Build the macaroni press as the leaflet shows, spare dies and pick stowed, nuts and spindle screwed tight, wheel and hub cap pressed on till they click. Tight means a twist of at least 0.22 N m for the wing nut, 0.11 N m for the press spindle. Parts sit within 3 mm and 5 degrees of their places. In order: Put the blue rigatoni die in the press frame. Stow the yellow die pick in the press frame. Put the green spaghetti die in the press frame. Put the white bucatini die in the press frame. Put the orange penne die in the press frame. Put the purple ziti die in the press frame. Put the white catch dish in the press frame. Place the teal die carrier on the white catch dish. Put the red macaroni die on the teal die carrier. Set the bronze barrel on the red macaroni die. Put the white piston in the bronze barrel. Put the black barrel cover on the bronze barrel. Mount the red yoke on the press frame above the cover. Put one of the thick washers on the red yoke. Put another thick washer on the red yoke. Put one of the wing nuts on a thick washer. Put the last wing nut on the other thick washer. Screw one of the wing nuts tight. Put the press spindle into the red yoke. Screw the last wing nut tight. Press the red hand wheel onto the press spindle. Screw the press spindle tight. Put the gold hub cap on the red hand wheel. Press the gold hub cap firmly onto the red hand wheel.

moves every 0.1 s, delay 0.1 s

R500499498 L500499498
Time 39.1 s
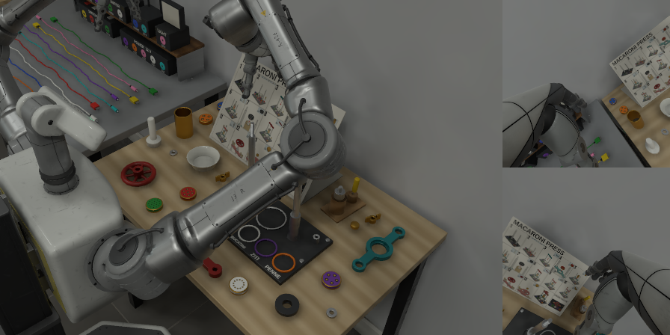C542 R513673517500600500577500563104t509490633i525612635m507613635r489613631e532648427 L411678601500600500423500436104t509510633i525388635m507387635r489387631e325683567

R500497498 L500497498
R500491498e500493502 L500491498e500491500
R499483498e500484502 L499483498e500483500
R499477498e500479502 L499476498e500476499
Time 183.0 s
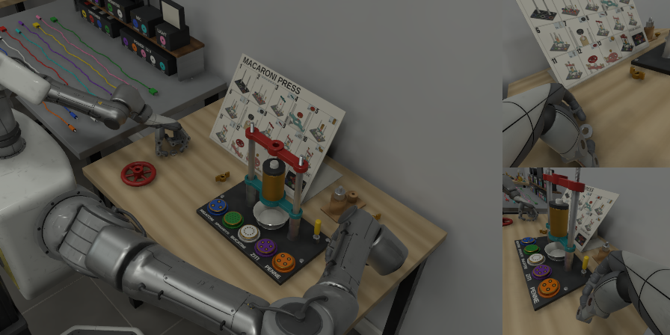C542 R552748446462592507518500598000t519544622i519559623m507547580r489543571e521676350 L445777573517592465410500457022t515476622i517423623m507453581r489457571e329707574

Rt501509497i502490496m500500496
Rt501508497m500500496r500500497 Lt500500501
Rt500508497m500500497r500500497 Li500501500
R499499500t501502499i500498499m500500497r500500497 L498500500
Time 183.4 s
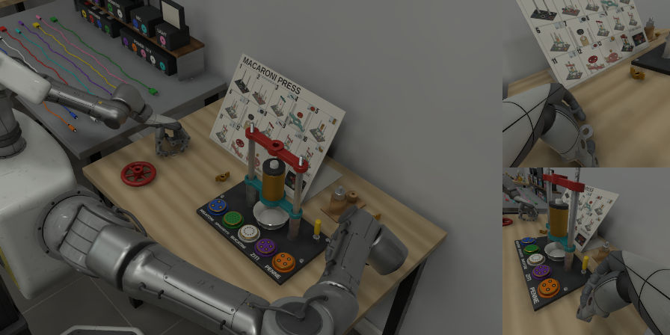C542 R552748446462592507518500598000t519545622i520556623m507547576r489544568e521675350 L445777574517592465410500457022t515476622i517422624m507453581r489457571e329707574

Rt500501499i499500499m500500497r500500497 L498498500t500500501
Rt500500499i500500499m500500497r500501498 L498500500t500500501
Rm500501499 L498504499
Rr500501500 L498506499t500500499
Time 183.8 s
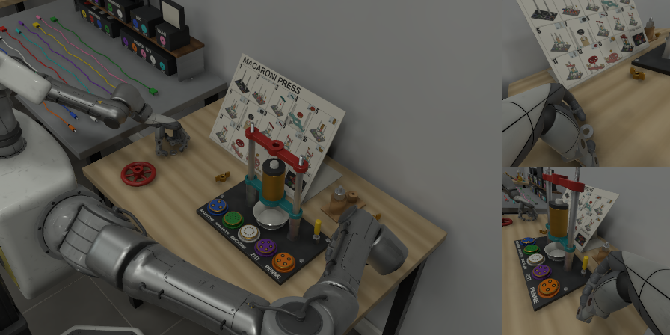C542 R552748446462592507518500598000t519544621i520557623m507547572r489544564e521675350 L445777574517592465410500457022t515476623i517423624m507453581r489457571e328706574

L499506500
Rt500502500m500500501 L499506500
Ri500498500 Lt500500501i500499500
Rr500500501 Li500499501
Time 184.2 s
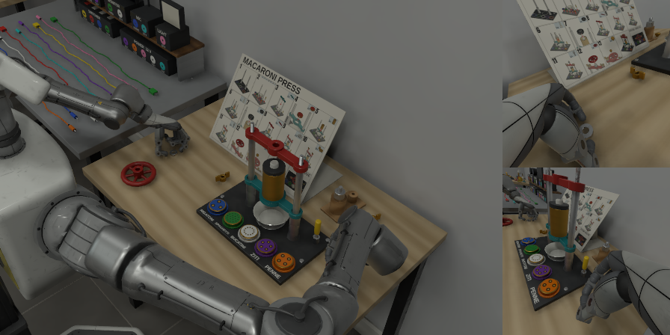C542 R552748446462592507518500598000t519544622i520558623m507547573r489545565e521676350 L445777574517592465410500457022t515476621i517424623m507453581r489457571e329707574

R500502497t500499500i499500500m500500501 Lt500500502i500498501
R501509492t499492500i499508500m500500502r500499503
R504519484500501500500t497483500i497517500m500500506r500499505
R506530475500502500500t497482500i497519500r500499505 Li499498501
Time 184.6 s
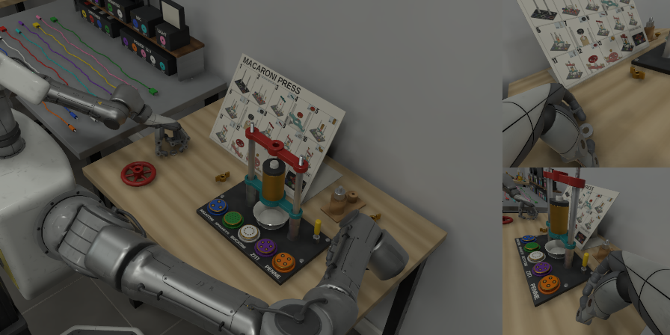C542 R553753442462592507518500598004t517536622i519565623m507547576r489544568e520677349 L445777574517592465410500457021t515476621i517423623m507453581r489457571e329707574

R507535471500502500500m500499504
R506534471500502500500m500500502 Li499498502
R505527477499502500500i500501500 Lt499501503
R503518485
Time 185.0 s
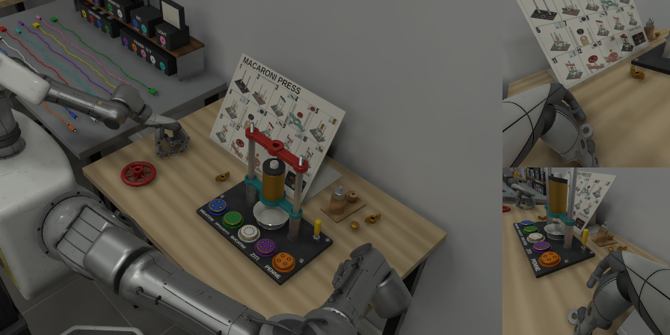C542 R556767430462592509521500598022t515524622i517578623m507547580r489543571e518682346 L445777574517592465410500457021t515476622i517424623m507453581r489457571e329707574

R501509492i500499500
R500503497 Li499497501
hold
hold
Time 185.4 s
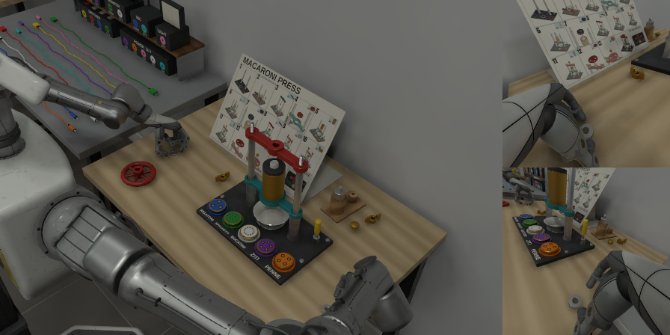C542 R557770428462592508522500598022t515524622i517577623m507547580r489543571e518683346 L445777574517592465410500457021t515475622i517423624m507453581r489457571e329706574

hold
R494503503
R489509505
R489514505 Li499496501
R492515504 Li499496500
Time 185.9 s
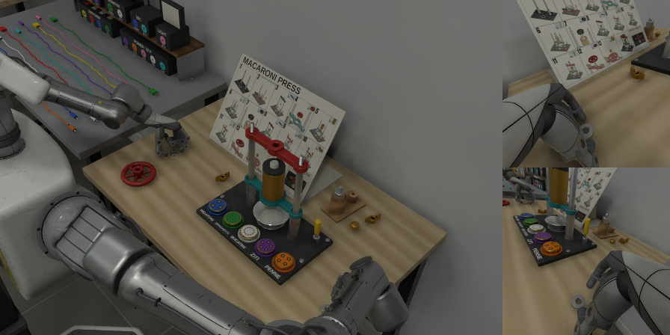C542 R554773429462592508522501598022t515524622i517577623m507547580r489543571e518685346 L445777574517592465410500457021t515475622i517423624m507453581r489457571e329706574

R495513503e502507504
R497510501e501504502
R499505500e501503502 Lt500502501
Li500499500
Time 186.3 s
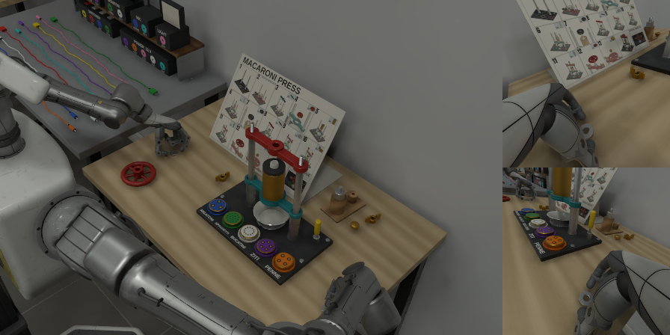C542 R552778430462592508522500598022t515524621i517577623m507547580r489543571e518687347 L445777574517592465410500457022t515475622i517421624m507453581r489457571e329706574

R500503500500501500500t500500501i500500501 Li500500501
Li500500501
Lt500496500i500504499m500500499
Rt500501501i500499501 Lt500491498i501509497m500500496r500500497
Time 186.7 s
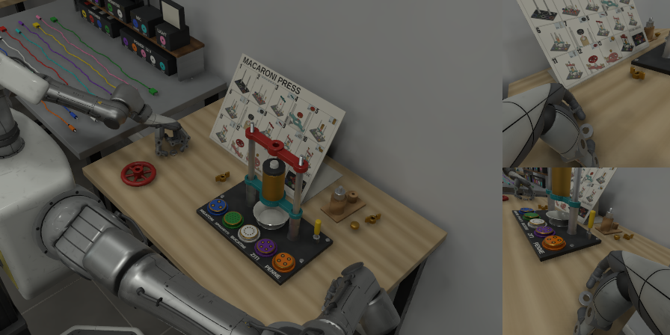C542 R553778430462592509522500597022t515524621i517577623m507547580r489543571e518687347 L445777574517592465410500457023t515476622i517421623m507453581r489457571e329707574

Rt501504501i500496501 Lt501486497i502513496
Lt500491499i501509498m500500496r500500497
Rt501505500i500495500 Lt500495500i500503500m500500497r500500497
Rt500505500i500495500 Lt499500502i499497502m500500497r500500497
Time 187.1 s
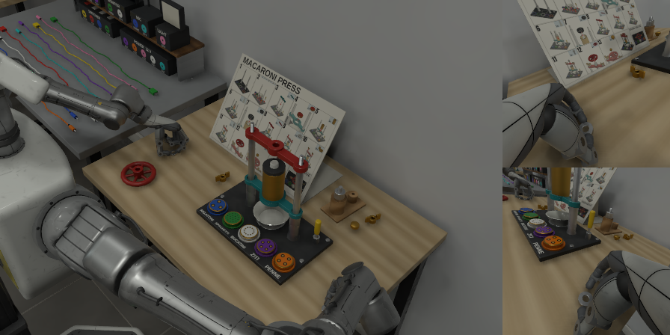C542 R553777430462592509522500597018t516526622i518574623m507547580r489543571e518687347 L445778574517592465410500457010t517468620i518431621m507453576r489457568e329707574

Ri500495500 Lt499502502i499495502m500500497r500500497
Rt500504501i500496501 Lm500500499r500499499
Rt500504501i500496501 Lm500500502r500499502
Rt500499501i500499501
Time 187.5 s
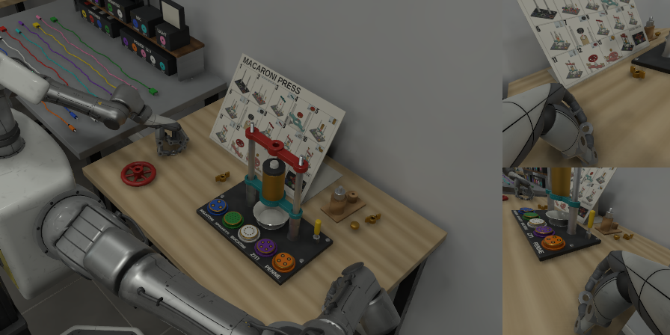C542 R553778430462592509522500597012t516530622i518569623m507547580r489543571e518687347 L445778574517592465410500457011t517468620i518429622m507453573r489456565e329707574

Rt500504499i501496498m500500499 Lt499507502i499495502m500500504r500500503
Rt501509497i502491496m500500496r500500497
Rt501514496i502487494
Rt501513497m500500496r500500497
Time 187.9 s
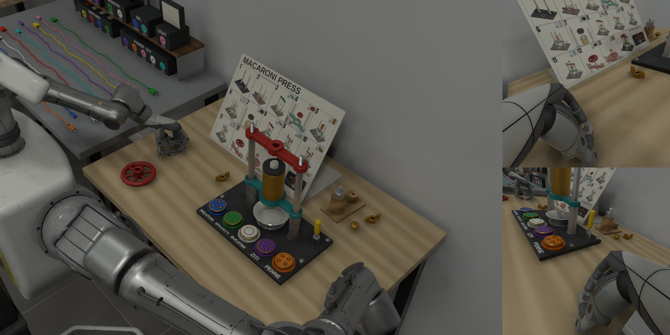C542 R553778430462592508522500597010t517531621i519567622m507547578r489543569e518687347 L445778574517592465410500457013t517470621i518427622m507453577r489456568e329707574

Rt501513497m500500497r500500497
Rt501513497m500500497r500500497
Rt501513497m500500497r500500497
Rt501513497m500500497r500501497
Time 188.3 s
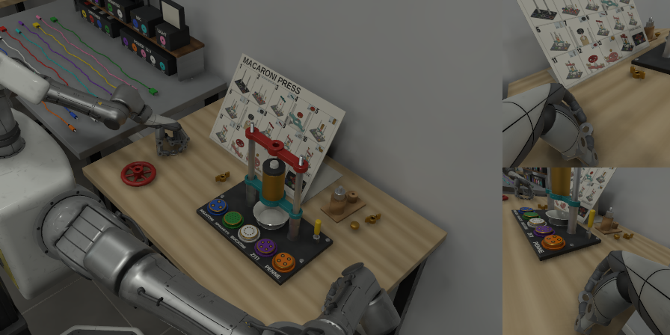C542 R553778430462592508522500597009t517532621i518567622m507547574r489543565e518687347 L445778574517592465410500457014t516470621i518427622m507453577r489456568e329707574

Rt501513497m500500497r500501497
Rt501513497m500500497r500501497
R499501500t501513497m500501497r500501498 Lt500498501i500500501m500500501r500500501
R499496500t501513497 Lt500494500i500505500m500500499r499500500
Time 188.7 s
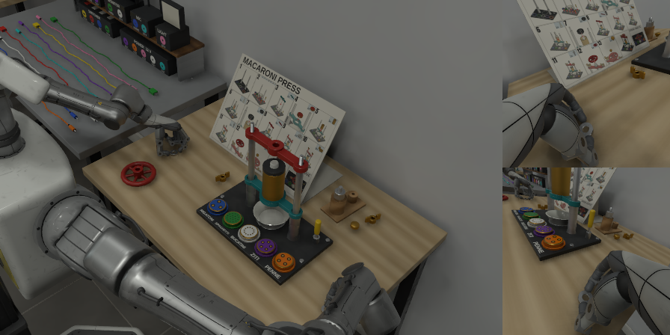C542 R553778430462592508522500597009t517532621i518567622m507547570r489545562e518687347 L445778574517592465410500457014t516470621i518427622m507453577r489456569e329707574

R498491500t501513496r500502499 Lt501489499i502509498m500500497r500499497
R499484501t501512497i502490497 Lt501487497i502512496r500500497
R499477504501499500500t500507498i501494499m500501499 Lt500489498m500500497r500500497
R499467513500497500500t500505499i501495499 Lt500488497i501511496m500500497r500499497
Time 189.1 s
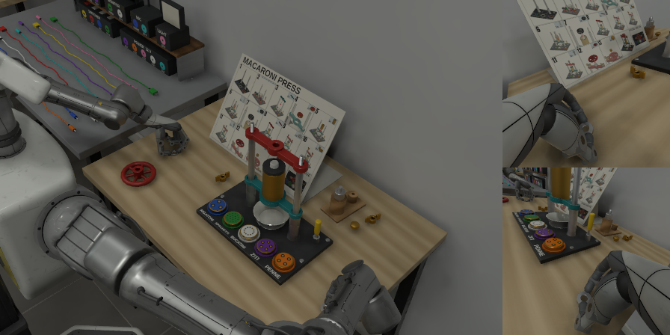C542 R553773430462592508522500597008t517533622i519567623m507548568r489547560e518683345 L445778574517592465410500457008t517466620i519430622m507453575r489456566e329707574

R498458522500495500500t500505498i501494497 Lt501488498m500500497r500499497
R497454528500495500500t500507498i501493497 Lt501488497m500500497r500499497
R495453529500495500500t500508497i501491496 Lt501488497m500500497r500499497
R494453528500496500500t500510496i501490495e507486512 Lt501488497m500500497
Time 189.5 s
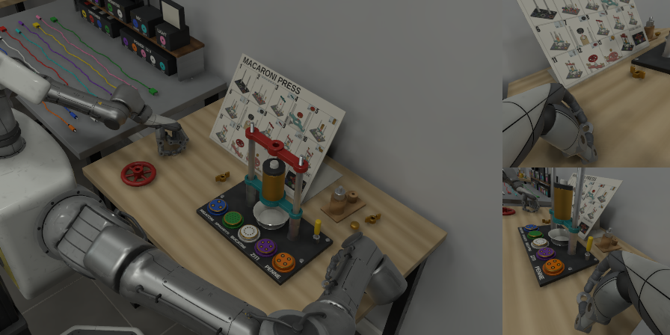C542 R552756440462592506516500599009t517533622i519567623m507549567r489547560e520677349 L445778574517592465410500457008t517466621i518431621m507453571r489455562e329707574

R493453527500497500500t501511496i502489495 Lt501488497m500499498r500499498
R491453527t501513496i502487494 Lt501488497m500499498
R490453527t501513496 Lt501488497i502511497m500499499
R490452526t501515495i502486493 Lt501488497
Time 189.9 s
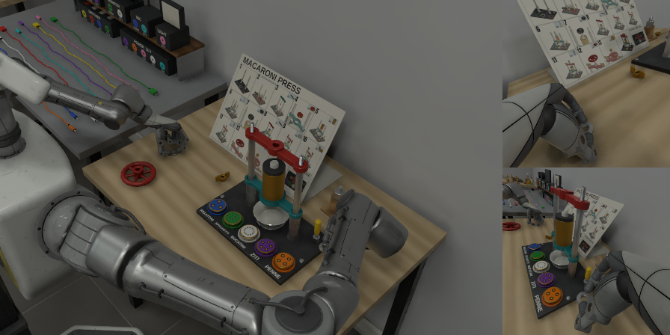C542 R549735452462592504512500599009t517533622i518567623m507549567r489547560e522671352 L445778574517592465410500457008t517466621i518431622m507452568r489453560e329707574

R488453525500502500500t501515495 Lt501488497
R487454525501504500500t501515495 Lt501488497
R486454526501506500500t501514495 Lt500488497
R485455527500508500500t501514495 Lt500488497
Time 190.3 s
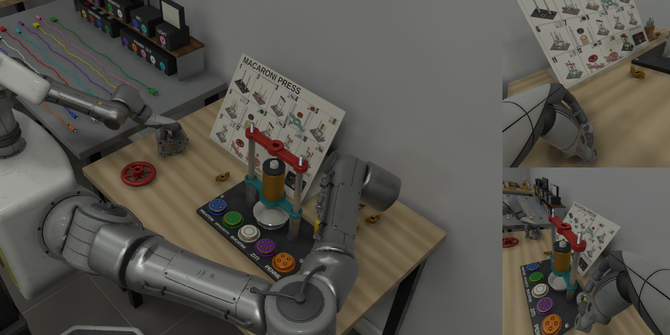C542 R544715463462592506516500599009t517533622i518567623m507549567r489547560e523667356 L445778574517592465410500457008t517466621i519431622m507452568r489453560e329707574

R485457529500509500500t501514495i503486494e506489515 Lt501488497
R485461533501511500500t501515495e507489518 Lt501488497
R485468535501513500500t501514495 Lt501488497
R488481531501512501500t501514495 Lt501488497
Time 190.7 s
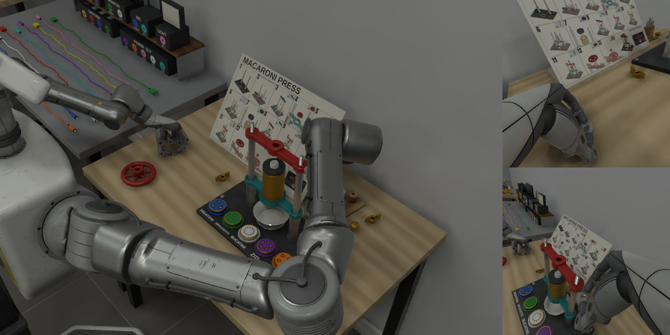C542 R538698477464592512531500595008t517533622i519567624m507549567r489547560e526662363 L445778574517592465410500457008t517466621i519431622m507452568r489453560e329707574

R492495525501509501500t501514495 Lt501488497
R495506514500505500500t501514495 Lt501488497
R498511505t501514495i501485493 Lt501488497
R500508500t501514495 Lt501488497
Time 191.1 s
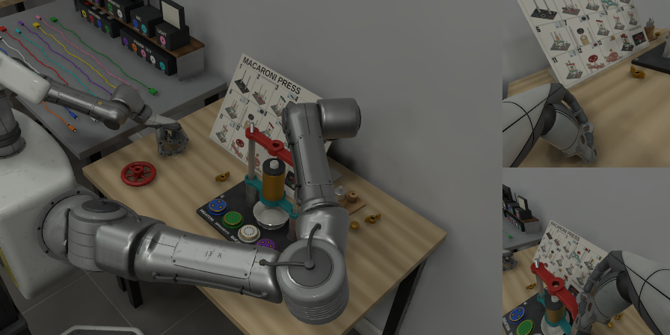C542 R536697486465592515541501591008t517533622i519567624m507549567r489547560e528664368 L445778574517592465410500457008t517466621i519431622m507452568r489453560e329707574

R500503499501500500500t501514495 Lt501488497
R499500499t501514495 Lt501488497
Rt501514495 Lt501488497
Rt501514495 Lt501488497
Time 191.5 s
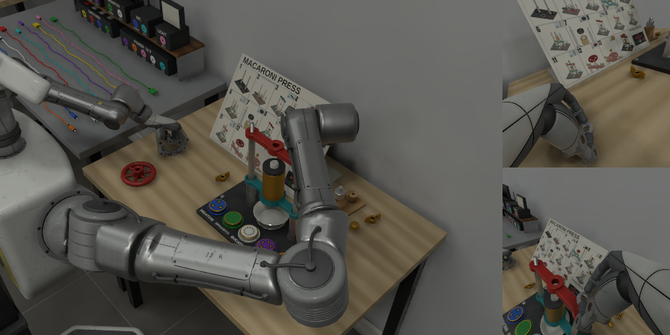C542 R536698486465592516541500591008t517533622i518567624m507549567r489547560e528664367 L445778574517592465410500457008t517466621i519431622m507452568r489453560e329707574

Rt501514495 Lt501488497
Rt501514495 Lt501488497
R500500499t501514495i503485492 Lt501488497
Rt501514495 Lt501488497
Rt501514495
Rt501514495
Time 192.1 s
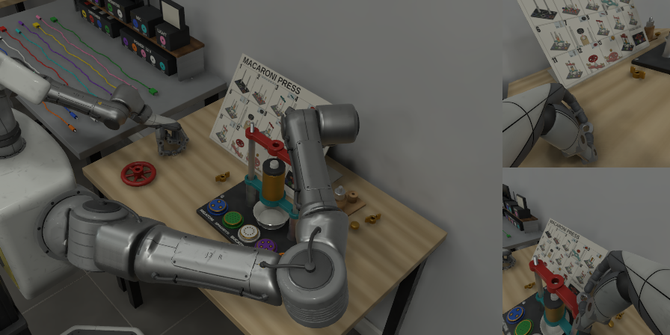C542 R536698485465592516541500591008t517533622i518567624m507549567r489547560e528664367 L445778574517592465410500457008t517466621i519431622m507452568r489453560e329707574

Rt501514495
R499499500501500501500t501514495
R500500500502500502500t501514495
R501501499504500503500t501514495
R501502498505500505500t501514495
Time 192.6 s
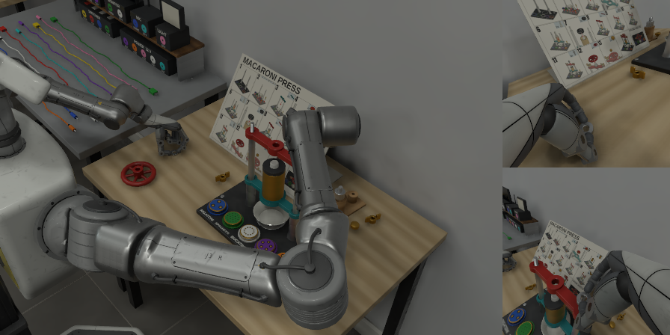C542 R536698486462591519541498591008t517533622i518567624m507549567r489547560e528665366 L445778574517592465410500457008t517466621i519431622m507452568r489453560e329707574

R501503498506500505500t501514495
R501504498506500505500t501514495
R500507499504500504500t501514495
R500512499t501514495
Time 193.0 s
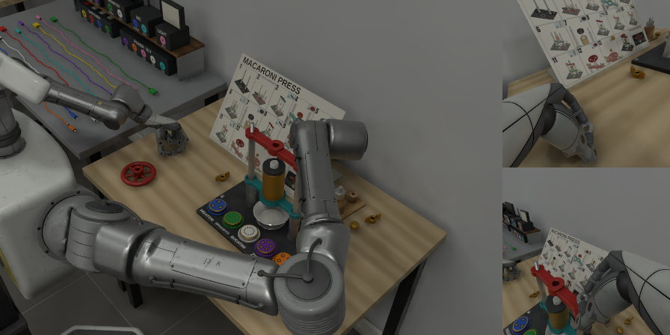C542 R536700485456586526541494591008t517533622i518567624m507549567r489547560e527667363 L445778574517592465410500457008t517465621i519431622m507452568r489453560e329707574

R499515500t501514495
R499514500t501514495
R499510500t501514495
Rt501514495
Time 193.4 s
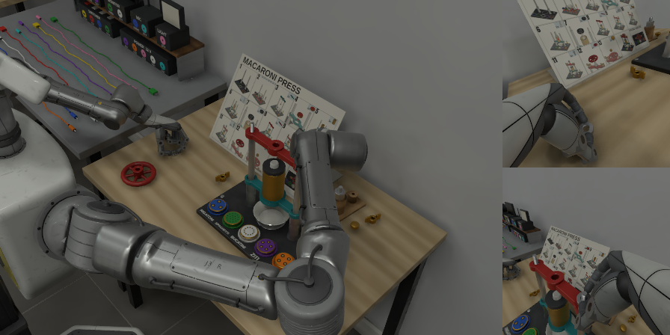C542 R536706485456586526541494591008t517533622i518567624m507549567r489547560e527669363 L445778574517592465410500457008t517466621i519431622m507452568r489453560e329707574

Rt501514495
Rt501514495
Rt501514495
Rt501513497i502487495m500499501
Rt499504504i500500505m499495511
Rt495485513i502521513m498506543r500498503
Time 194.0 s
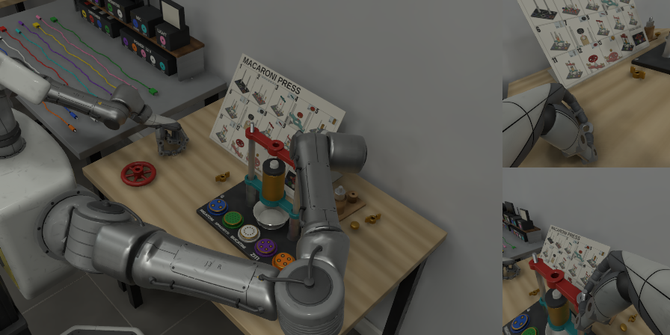C542 R536707485456586526541494591008t517533623i518566625m507548568r489547560e527669363 L445778574517592465410500457008t517466621i519431622m507452568r489453560e329707574

Rt493465511i505540510m498534561r500497507
Rt493464507i504539504m498560552r500498506
Rt495471499i506523498m501551524r500499506
Rt498485497m502529505r500499505
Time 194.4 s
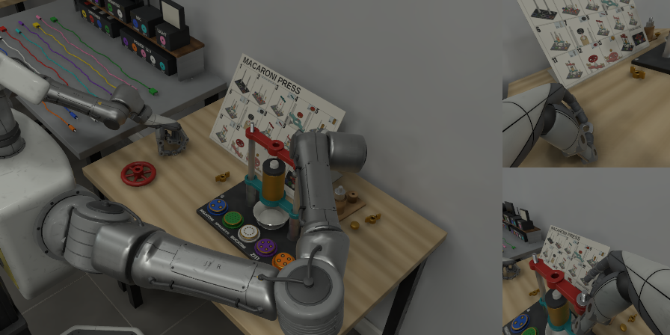C542 R536707485456586526542494591080t510501636i522607636m505589634r489544567e527669363 L445778574517592465410500457008t517465621i519431622m507452568r489453560e329707574

Ri503503500m502516500
Rr500500502
Ri500501500
Rt500503501i500497501m500498500
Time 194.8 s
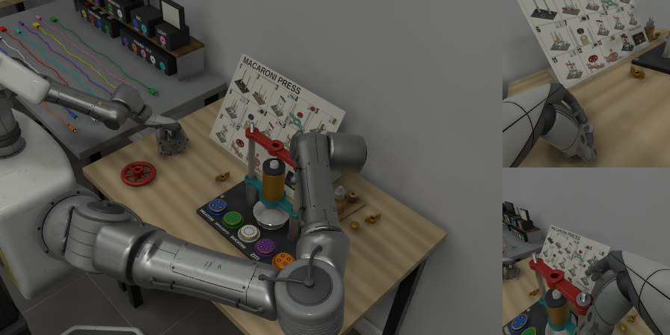C542 R536707485456586526541494591104t509491633i526612635m507612635r489543571e527669363 L445778574517592465410500457008t517465621i519431622m507452568r489453560e329707574

R500492500t501507501i500493501m500493500 L499499499
R500483500t502510500i500490500m500490500 L499493499
R501478500t502511500i500490500m500489500 L501485498t502486496i501512496
R503479501500499500500t502509500i500491499m500489500 L504478495500499499500t502490497i501509497
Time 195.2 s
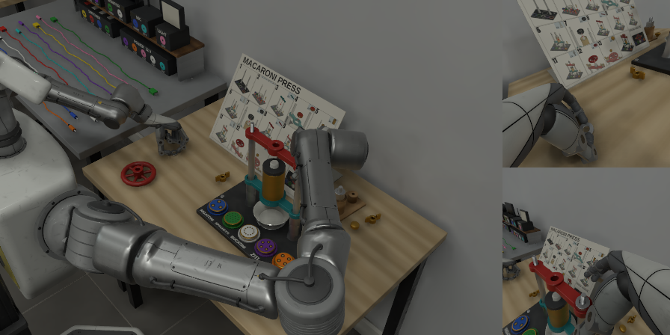C542 R537702485456586526542494591087t510499634i526602636m507604635r489543571e527667363 L445776574517592465410500457007t517465622i519431623m507452568r489453560e328705575

R516492504500496499500t501509500i500491500m500489500 L512470488500498499500t501495498i500505498
R531507509499493497500t502510500i500490500m500489500e511512526 L521462480500497500500i501506498
R540520513498491496500t502510500i500489500m500489500e513516535 L528459476500497500500t501495498
R542526514498490496500t501509500i500495500m500495500 L529459475500497500500t501493498i501508497
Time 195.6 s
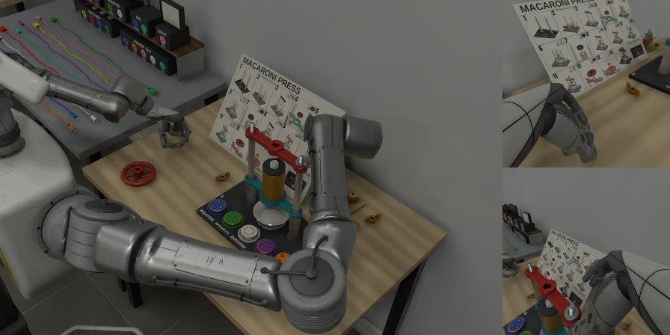C542 R546701488456587522535494594063t512511634i526590636m507590635r489543571e531671373 L452762568519592466411501454007t517464622i518430623m507452568r489453560e333704576

R541529513498489495500t501503500i500496500m500495500 L528459475500497500500t502491497i502509496
R539530512498489493500t500503500i500497500 L527458474500497500500t502490497i502511496
R537533511498489492500t500502500 L527457474500497500500t502488496i502512495
R536535510498489491500t500499500i500499500 L526457475500498500500t502487495i502514494e538488508
